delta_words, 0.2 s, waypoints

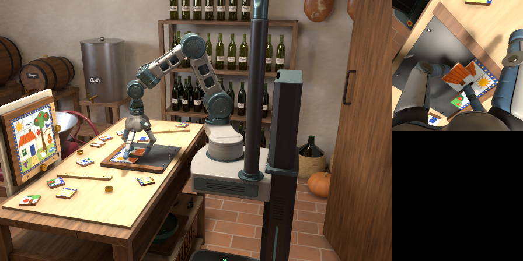R -246 616 1422, 0 100 0, -96 0 28, 49, tips 0 -36 158, 126 0 136, 0 33 157, -126 0 136. Base. Camera 1510, 0 35 94, 100 0 0

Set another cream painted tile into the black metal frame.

R left 1 down 3 away 25 ccw 1 close 15t500512496i500500501m500478491r500500500 B500500500
